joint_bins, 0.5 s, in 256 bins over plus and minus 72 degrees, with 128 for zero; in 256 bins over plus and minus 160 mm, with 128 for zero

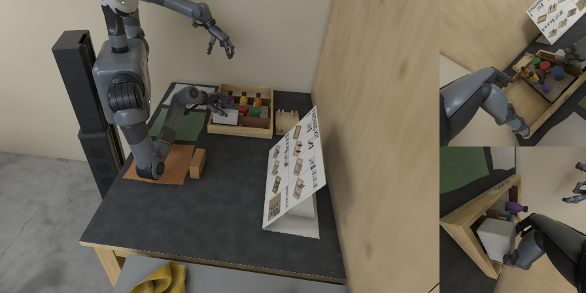R joints 5 13 -57 126 -26 -67 -27, 463 37 932, 76 -26 -60, 33 94 1, 22, tips 17 19 123, 26 70 125, 6 45 63, -14 43 56. L joints 23 132 -18 127 135 -37 -11, 479 320 1096, 0 -1 -100, -86 50 0, 96, tips 17 13 122, 29 -105 124, 6 -107 124, -13 -40 67. Torso joints 641. Base. Camera 242 -1100 1679, 13 76 -64, 99 -16 1

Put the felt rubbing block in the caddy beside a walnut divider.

126 129 127 126 126 132 130 18 128 128 128 128 128 128 128 128 128 128 128 128 128 128 128 128 128 128 128 255 128 128 128 128 128 128 128 128 128 128 128 128 128 128 128 128
